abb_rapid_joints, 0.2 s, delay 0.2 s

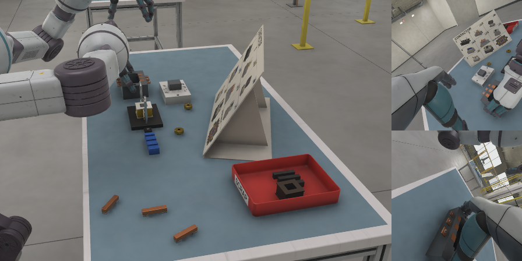R joints 130 -12 -91 95 72 -48 -5, 490 493 40, 39 16 -91, -38 93 0, 119, tips 21 -20 147, 30 137 148, 5 135 152. L joints 24 71 63 115 84 -107 8, 465 627 241, 0 0 -100, -100 0 0, 119, tips 21 14 152, 30 -130 154, 6 -130 154. Torso joints 289. Base. Camera 949 -972 676, -13 86 -49, 99 15 0
T_ROB_R: MoveAbsJ [129.7,-12.1,-91.3,94.5,71.9,-48.4,-5.3], vmax, fine, tool0;
T_ROB_R: g_MoveTo 119.0;
T_ROB_R: Set_thumb [21.5,-19.9,147.2];
T_ROB_R: Set_index [29.5,136.9,147.9];
T_ROB_R: Set_middle [5.5,135.1,151.9];
T_ROB_L: MoveAbsJ [24.3,70.5,63.3,115.5,83.8,-107.3,8.2], vmax, fine, tool0;
T_ROB_L: g_MoveTo 119.0;
T_ROB_L: Set_thumb [21.4,13.5,151.9];
T_ROB_L: Set_index [29.9,-129.6,153.6];
T_ROB_L: Set_middle [5.8,-130.1,154.5];
Set_torso [289.0];
Set_base [0.0,0.0,0.0];

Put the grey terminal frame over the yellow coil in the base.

T_ROB_R: MoveAbsJ [130.7,-12.0,-90.0,94.7,73.2,-49.4,-5.7], vmax, fine, tool0;
T_ROB_R: Set_thumb [21.5,9.1,153.2];
T_ROB_R: Set_index [29.5,118.9,152.9];
T_ROB_R: Set_middle [5.5,121.1,153.9];
T_ROB_L: MoveAbsJ [24.3,70.5,63.4,115.6,83.8,-107.4,8.3], vmax, fine, tool0;
Set_base [0.1,-0.1,0.0];
